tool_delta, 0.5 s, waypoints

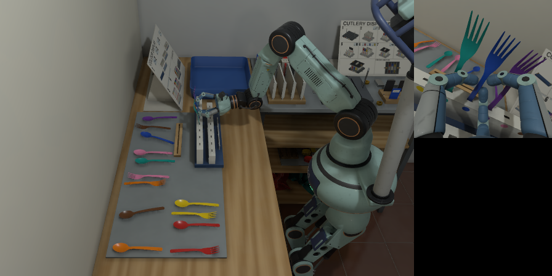R -29 972 1335, -98 15 -13, -12 4 99, 17, tips 0 -18 132, 14 8 132, -14 9 132. Base. Camera 1973, 1 65 76, 100 -2 0

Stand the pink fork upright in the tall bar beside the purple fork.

R500495482502499500501t500500500i501500500m500500500 B500500500
